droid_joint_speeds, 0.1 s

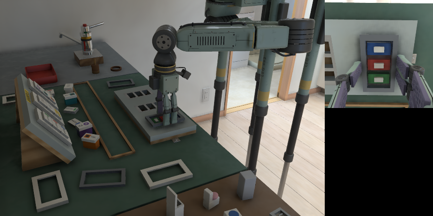R joints -94 99 87 127 -100 -87 -33, 559 189 56, 0 0 -100, 0 100 0, 62. Torso joints 616. Base. Camera 946 974 540, -38 -80 -47, -90 43 0

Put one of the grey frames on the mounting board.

[0.02, -0.08, 0.13, 0.00, 0.13, 0.05, -0.01, 0.58, 0.000, 0.000, 0.000, 0.00]
